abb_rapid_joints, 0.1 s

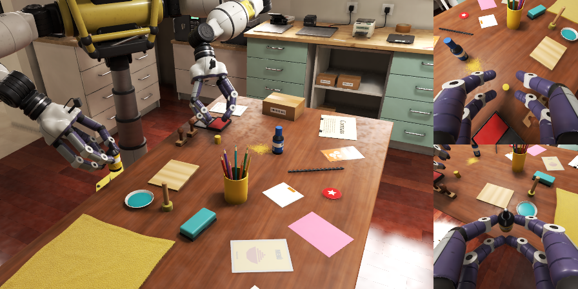R joints 81 51 -83 81 -72 53 -127, 916 -333 108, 36 58 -73, 85 -53 0, 35, tips 30 -29 235, 29 31 235, -29 11 229, -29 -12 229. L joints 97 33 -103 104 -121 61 -23, 858 126 114, 60 -16 -79, -26 -97 0, 49, tips 30 37 234, 29 -37 234, -29 -38 234, -29 37 234. Torso joints 541. Camera 1994 -514 739, -76 42 -50, 50 86 -3
T_ROB_R: MoveAbsJ [81.5,50.9,-82.6,80.8,-71.6,53.0,-126.8], vmax, fine, tool0;
T_ROB_R: g_MoveTo 34.6;
T_ROB_R: Set_thumb [29.6,-29.0,235.1];
T_ROB_R: Set_index [29.5,31.2,235.2];
T_ROB_R: Set_middle [-29.5,10.6,228.9];
T_ROB_R: Set_ring [-29.5,-12.1,229.2];
T_ROB_L: MoveAbsJ [97.5,33.2,-102.7,104.3,-121.4,61.1,-22.8], vmax, fine, tool0;
T_ROB_L: g_MoveTo 49.2;
T_ROB_L: Set_thumb [29.6,37.3,234.4];
T_ROB_L: Set_index [29.5,-37.4,234.5];
T_ROB_L: Set_middle [-29.5,-37.6,234.3];
T_ROB_L: Set_ring [-29.5,37.2,234.3];
Set_torso [540.7];

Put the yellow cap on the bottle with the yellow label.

T_ROB_R: MoveAbsJ [81.4,50.9,-82.6,80.7,-71.5,53.0,-126.8], vmax, fine, tool0;
T_ROB_R: g_MoveTo 19.6;
T_ROB_R: Set_thumb [29.6,-12.2,229.2];
T_ROB_R: Set_index [32.5,7.9,227.9];
T_ROB_R: Set_middle [-29.5,8.4,227.7];
T_ROB_R: Set_ring [-29.5,-9.8,228.0];
T_ROB_L: MoveAbsJ [96.7,32.2,-102.8,102.3,-120.6,60.7,-24.0], vmax, fine, tool0;
T_ROB_L: g_MoveTo 49.6;
T_ROB_L: Set_thumb [29.6,37.5,234.4];
T_ROB_L: Set_index [29.5,-37.8,234.6];
T_ROB_L: Set_middle [-29.5,-37.9,234.4];
T_ROB_L: Set_ring [-29.5,37.6,234.4];
